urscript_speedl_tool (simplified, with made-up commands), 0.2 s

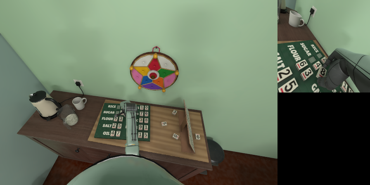R -112 882 551, 0 100 0, -33 0 94, 20, tips 20 30 148, 20 85 149, 8 54 76, -13 51 68. Base. Head -16 49. Camera 968, 0 75 66, 100 0 0

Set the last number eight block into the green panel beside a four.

speedl(in_tool([0.122, 0.115, 0.021, 0.00, 0.00, 0.80]), a=5)
rq_move(243)
set_thumb([0.000, 0.000, 0.000])
set_index([0.000, 0.000, 0.000])
set_middle([0.000, 0.000, 0.000])
set_ring([0.000, 0.000, 0.000])
set_base([0.000, 0.000, 0.00])
set_head([0.00, 0.00])
